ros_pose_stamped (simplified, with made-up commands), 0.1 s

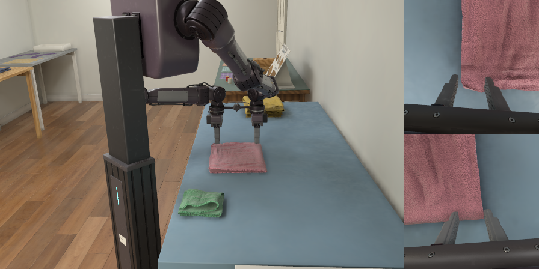R 525 -18 819, -4 -4 -100, 71 70 -6, 41. L 397 103 820, -4 -4 -100, -71 -70 5, 43. Base. Camera -741 -1166 1446, 60 73 -33, 76 -65 -4
right_pose: {position: {x: 0.5246, y: -0.0185, z: 0.8193}, orientation: {x: -0.384, y: -0.923, z: 0.025, w: 0.012}}
right_gripper: {position: 0.0414}
left_pose: {position: {x: 0.3967, y: 0.1025, z: 0.8201}, orientation: {x: 0.922, y: -0.386, z: -0.011, w: 0.025}}
left_gripper: {position: 0.0428}
base: {forward: 0.0000, left: 0.0000, turn_left: 0.000}

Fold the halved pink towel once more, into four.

right_pose: {position: {x: 0.5263, y: -0.0178, z: 0.8101}, orientation: {x: -0.384, y: -0.923, z: 0.032, w: 0.013}}
left_pose: {position: {x: 0.3979, y: 0.1029, z: 0.8113}, orientation: {x: 0.922, y: -0.386, z: -0.012, w: 0.031}}
base: {forward: 0.0000, left: 0.0003, turn_left: 0.000}
